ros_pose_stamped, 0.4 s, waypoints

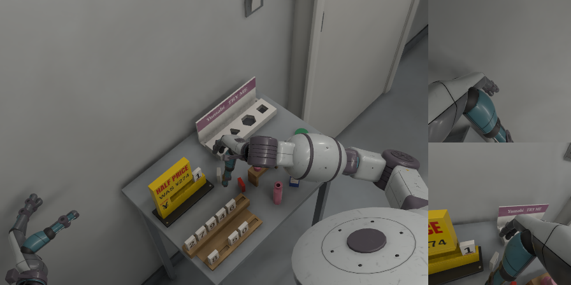R 721 -110 84, 17 37 -91, 90 -44 -1, 111, tips 21 -9 153, 30 120 155, 6 125 154. L 721 392 373, 44 -90 0, -88 -43 22, 119, tips 21 13 152, 30 -130 154, 6 -130 154. Camera 3 323 1346, 51 -30 -80, -59 -80 -8
right_pose: {position: {x: 0.7210, y: -0.1096, z: 0.0839}, orientation: {x: -0.829, y: -0.519, z: -0.173, w: 0.114}}
right_gripper: {position: 0.1111}
right_thumb: {thumb_x: 0.0214, thumb_y: -0.0090, thumb_z: 0.1531}
right_index: {index_x: 0.0300, index_y: 0.1199, index_z: 0.1546}
right_middle: {middle_x: 0.0055, middle_y: 0.1251, middle_z: 0.1542}
left_pose: {position: {x: 0.7207, y: 0.3924, z: 0.3735}, orientation: {x: 0.638, y: -0.306, z: 0.554, w: 0.439}}
left_gripper: {position: 0.1190}
left_thumb: {thumb_x: 0.0214, thumb_y: 0.0135, thumb_z: 0.1519}
left_index: {index_x: 0.0299, index_y: -0.1296, index_z: 0.1536}
left_middle: {middle_x: 0.0058, middle_y: -0.1301, middle_z: 0.1545}

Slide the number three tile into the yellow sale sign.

right_pose: {position: {x: 0.7295, y: -0.1138, z: 0.0838}, orientation: {x: -0.746, y: -0.617, z: -0.170, w: 0.184}}
right_gripper: {position: 0.0787}
right_thumb: {thumb_x: 0.0215, thumb_y: 0.0087, thumb_z: 0.1532}
right_index: {index_x: 0.0300, index_y: 0.1030, index_z: 0.1544}
right_middle: {middle_x: 0.0055, middle_y: 0.1075, middle_z: 0.1541}
left_pose: {position: {x: 0.7207, y: 0.3922, z: 0.3735}, orientation: {x: 0.638, y: -0.306, z: 0.553, w: 0.439}}
